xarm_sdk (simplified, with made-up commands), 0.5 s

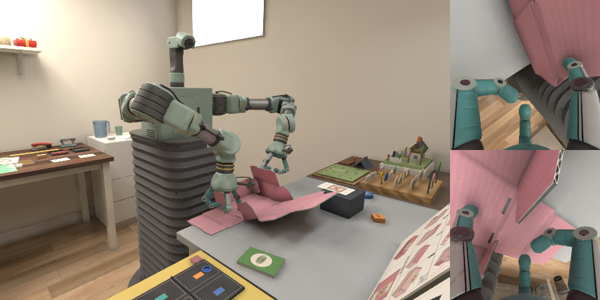R 426 -105 819, 2 -8 -100, 2 -100 8, 68, tips 0 -88 144, 16 9 109, -17 9 108. L 379 212 874, 2 -46 -89, 10 -89 45, 60, tips 0 76 149, 17 -9 108, -16 -9 108. Base. Camera 1033 -678 1236, -70 67 -22, 69 72 1
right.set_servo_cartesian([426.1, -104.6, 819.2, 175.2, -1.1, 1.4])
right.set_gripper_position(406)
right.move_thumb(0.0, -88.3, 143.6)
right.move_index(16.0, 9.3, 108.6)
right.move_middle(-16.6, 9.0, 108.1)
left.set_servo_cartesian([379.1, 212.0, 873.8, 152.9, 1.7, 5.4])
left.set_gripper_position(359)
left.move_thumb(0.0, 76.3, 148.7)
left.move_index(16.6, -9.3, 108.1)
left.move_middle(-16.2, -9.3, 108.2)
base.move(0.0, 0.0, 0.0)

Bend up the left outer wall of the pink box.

right.set_servo_cartesian([425.1, -106.8, 807.7, 170.9, -0.9, 0.4])
right.set_gripper_position(315)
right.move_thumb(0.0, -82.1, 146.6)
right.move_index(15.8, 9.3, 108.5)
right.move_middle(-16.7, 9.1, 108.0)
left.set_servo_cartesian([381.0, 205.9, 874.7, 154.0, 1.2, 4.9])
left.set_gripper_position(362)
left.move_thumb(0.0, 76.7, 148.7)
left.move_index(16.7, -9.3, 108.0)
left.move_middle(-16.2, -9.4, 108.1)
base.move(0.1, 0.0, 0.0)
